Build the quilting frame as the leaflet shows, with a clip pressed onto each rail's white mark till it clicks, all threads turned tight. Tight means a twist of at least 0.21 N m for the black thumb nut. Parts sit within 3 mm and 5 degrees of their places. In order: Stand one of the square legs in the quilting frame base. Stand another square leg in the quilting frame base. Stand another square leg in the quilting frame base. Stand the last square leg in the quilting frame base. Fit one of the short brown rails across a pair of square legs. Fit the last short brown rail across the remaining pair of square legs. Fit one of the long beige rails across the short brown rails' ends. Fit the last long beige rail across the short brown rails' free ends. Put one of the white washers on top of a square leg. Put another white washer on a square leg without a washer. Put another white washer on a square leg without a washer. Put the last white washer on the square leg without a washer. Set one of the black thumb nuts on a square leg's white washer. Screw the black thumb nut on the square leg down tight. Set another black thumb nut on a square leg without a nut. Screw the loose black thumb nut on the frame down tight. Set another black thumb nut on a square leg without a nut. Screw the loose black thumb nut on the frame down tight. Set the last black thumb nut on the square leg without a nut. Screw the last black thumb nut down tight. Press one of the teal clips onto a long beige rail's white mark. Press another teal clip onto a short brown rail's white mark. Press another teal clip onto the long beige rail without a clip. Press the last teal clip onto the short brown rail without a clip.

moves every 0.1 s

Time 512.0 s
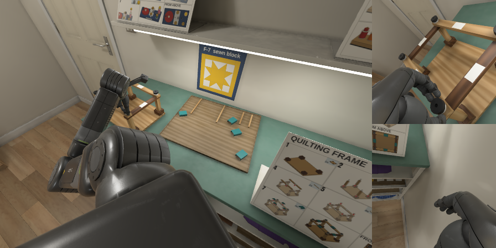C546 R607602179476597493592525529096t515488623i521606624m504606625r487607622l472604602e560559106 L432611381500600500557500418027t515475625i524433626m506433626r490460566l479461560e418604300 E562546

L502499500500508500500t500494500i500507500m500506500
L501500500500525500500t500494499i500502499m500501499
L501500499499542500500t500495499i499503499m500503499
L501500499500552500500t501489497i499505498m500505497r500499498l500500498
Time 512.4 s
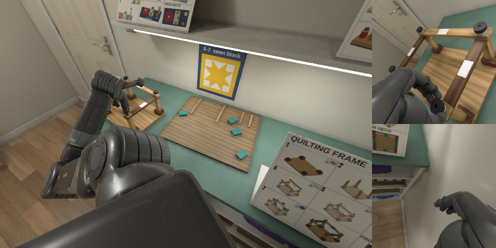C546 R607602178476597492592526529096t515488623i521606624m504606625r487607622l472604602e560559106 L433611381499600500537500407022t515472625i524436626m506435626r490460566l479461560e416603295 E562546

L500500500500554499500t501485495i499509497m500509496r500500497
L500500500500554499500i499510497l501500497
L500499500500554499500r500500497e498494510
L500499501501554499500r500500497l501499497e502496522
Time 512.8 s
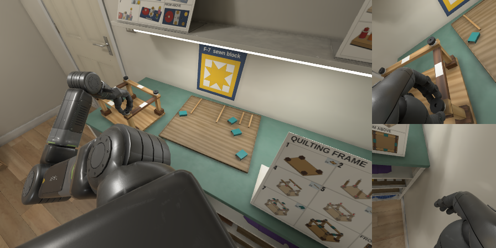C546 R607602179476597493592525529096t515488623i521606624m504606625r487607622l472604602e560559106 L432611380499600499456499410020t516471624i524436625m507435625r491460563l479461557e412598293 E562546

L501499501501555499500
L500499501500555500500t500485496i498508498m499508498r499500497l500500498
L500499501500554500500l500500498
L500499501500554500500r500499497l500500498
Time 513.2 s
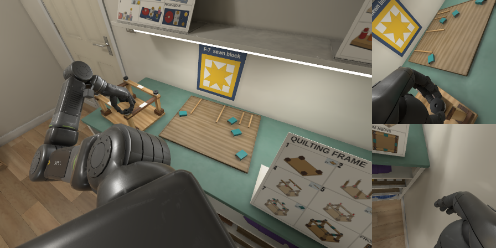C546 R607603179476597493592526529096t515488623i521606624m504606625r487607622l472604602e560559106 L432611381500600500406500466020t516471624i524436625m506436625r490460560l479460554e411591306 E562546

L501499501500550500500e500472535
L501499501500533501500t500486496i499509497r500499498l500499498
L501499500500514501500
hold
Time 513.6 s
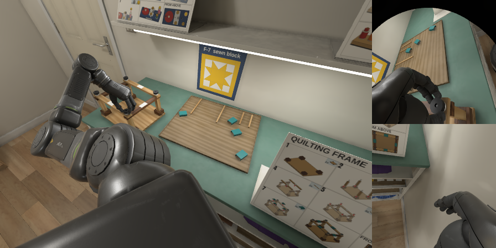C546 R607602178476597492592526529096t515488623i521606624m504606625r487607622l472604602e560559105 L432611381501600500401501513020t516471624i524436625m506436626r490459557l479459552e412584315 E562546

Lr500499499l500499499
Lt499490498i499506499m500505498
Lt500495499i499503499m500503499
L501499500500499500500t500499500i500501500m500501500r500501501l500501501
L501499500500486500500t500501500i500499500m500499500
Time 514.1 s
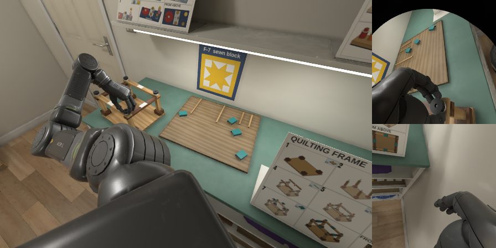C546 R607603178476597493592525529096t515488623i521606624m504606625r487607622l472604602e560559106 L432611381501600500401500512022t516472625i524435626m506435626r490459557l478459551e412584315 E562546

L502499500500465500500t500501500i500499500m500498500
L502499500500449500500t500502500i500498500m500498500
L502499499500443500500t500502500i500497500m500497500
L502499499500442500500t500504500i500495500m500496500r500500502l500500502e509532464
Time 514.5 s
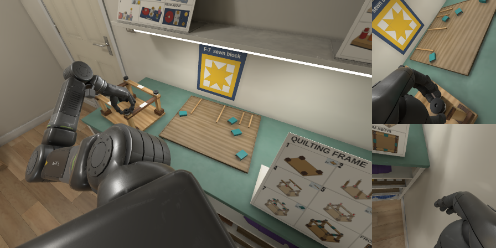C546 R607602179476597492592525529096t515488623i521606624m504606625r487607622l472604602e560559106 L432611381500600500416500445027t515474625i524432626m506432626r490459557l478459552e411592303 E562546

L502499500500442500500i499496500r500500506e514532471
L502499501500442500500t500502500i499498500l501501505
L502499501500443500500r500500503
L501499500500444500500r500500502l500500503e511516494
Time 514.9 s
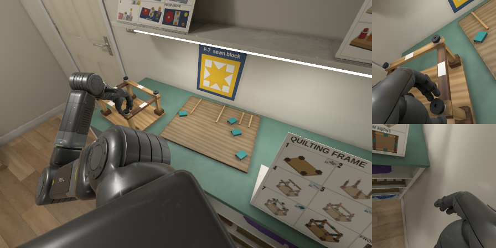C546 R607603179476597492592526529096t515488623i521606624m504606625r487607622l472604602e560559106 L433611381500600500481500402032t515477625i523429626m506430626r490459563l479460557e415602293 E562546

L501499501500446500500r500500502l500500502
L501500501500446501500l500500502e507505514
L501500501500444501500r500500502l501501502
L501499501500451501500
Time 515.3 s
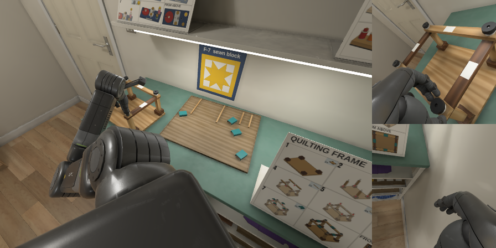C546 R607603179476597493592525529096t515488623i521606624m504606625r487607622l472604602e560559106 L433611381500600501554501416032t515477625i523429626m506430626r491460565l479461559e419606298 E562546

L501499501500470500500
hold
hold
hold
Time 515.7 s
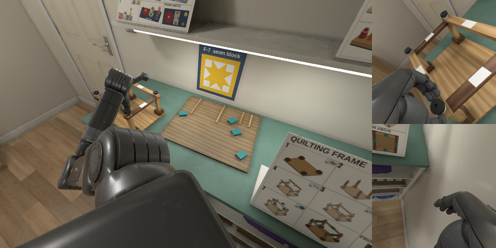C546 R607603178476597493592525529096t515488623i521606624m504606625r487607622l472604602e560559106 L432611381500600501568501426032t515477625i523429626m506430626r491460566l479461559e421606303 E562546

hold
hold
L502500501499501501500t500495500i500506500m500506500
L502500501499502500500t500494500
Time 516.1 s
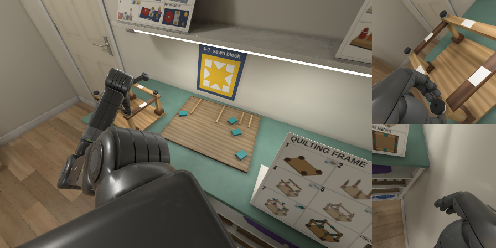C546 R607603179476597493592526529096t515488623i521606624m504606625r487607622l472604602e560559106 L433611381499600500567500426027t515475625i524432626m506432626r491460566l479461559e421606303 E562546

L502500500500503500500i500506500m500506500
L501500500500508500500t500495500i500507500m500504500
L501500499500526500500t500497499i500503499m500503498e490496480
L501500499499545500500t500491497i499505498m500506497r499500499l500500499
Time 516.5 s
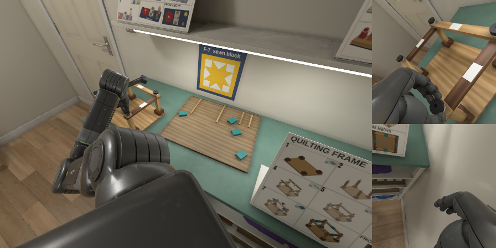C546 R607603178476597492592526529096t515488623i521606624m504606625r487607622l472604602e560559106 L433611380500600500547500412022t516472625i524436626m506435626r491460566l479461559e420605300 E562546

L501500499500556500500t501485495i499507497m500508496r500500497l500500497
L501499500500559500500t500484495i499509497
L500499500501559499500t500486496m500508497r500500497
L500499500501559499500r500500497l501499498
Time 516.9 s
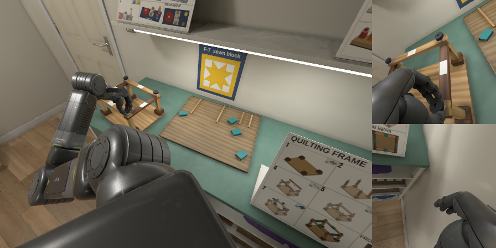C546 R607602179476597493592525529096t515488623i521606624m504606625r487607622l472604602e560559106 L433611380499600499479499402020t516470624i524436625m506436625r490460563l479461557e414600292 E562546

L500499501501559499500l501499498e491483515
L501499501500559499500r500500497l501499498
L501499501500559499500r500500497l500500498
L501499501500558500500
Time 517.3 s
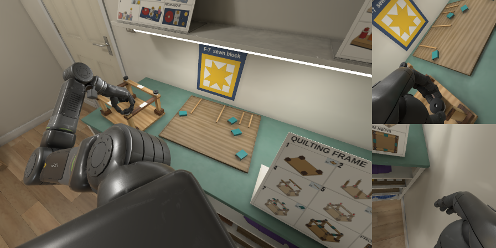C546 R607602179476597493592526529096t515488623i521606624m504606625r487607622l472604602e560559106 L432611381500600500410500457019t517471624i524436625m506436625r491460559l479460554e410592301 E562546

L501499501500559500500r500499497l500500498
L501498501500555500500
L501498501500536500500
Lt497485496m500506498r499499499l500499499
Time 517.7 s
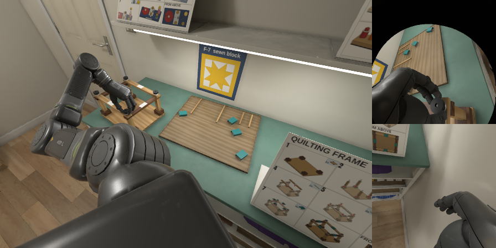C546 R607602178476597492592526529096t515488623i521606624m504606625r487607622l472604602e560559105 L432611381500600500401500516019t519471624i524436625m506437625r491459557l479460552e412583316 E562546

hold
hold
Lt495486496r500498499l500499499
Lt496490497i499507498m500505498r500499499
Lt499496499i499502499m500502499r500501500l501500500
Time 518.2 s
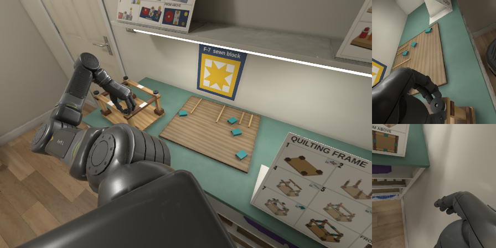C546 R607602178476597492592525529096t515488623i521606624m504606625r487607622l472604602e560559106 L432611381500600500402500518019t518471624i524435625m506437625r490457556l478458551e412583316 E562546

L501499500500495500500t500501500i500499500m500499500r500501501l500501501
L502499500500476500500t500501500i500499500m500499500
L502499499500456500500t500502500i500498500m500498500
L502499499500445500500t500502500i500498500m500497500
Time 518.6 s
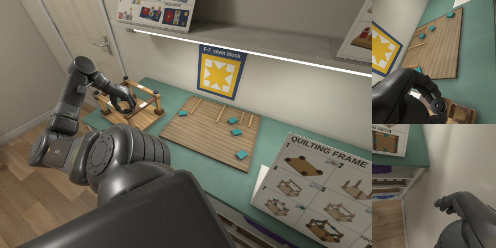C546 R607602178476597492592525529096t515488623i521606624m504606625r487607622l472604602e560559105 L432611381500600500402500478025t518474624i524433625m505434625r490458557l478459552e411587310 E562546

L502499499501443500500t500504500i500496500m500495500r500501501l501500501
L502499500501442500500t498503500r500501502e511534465
L502499500500443500500t497502500m501497500r500501506l501501505
L502499501500443500500i499499500e514526479
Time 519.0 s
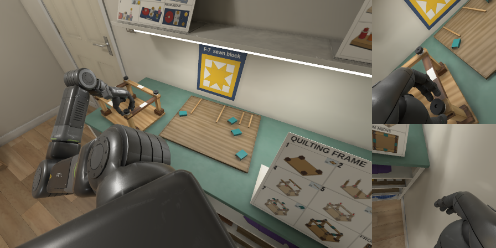C546 R607603179476597493592526529096t515488623i521606624m504606625r487607622l472604602e560559106 L433611381500600500449500414031t516476624i524430626m506430625r490460561l479460555e413599296 E562546

L501499500500443500500l500501503
L501500500500444500500r500500502l500500502
L501499500500445500500t499500500r500500502l500500502
L502500501500445500500r500500502e507504517
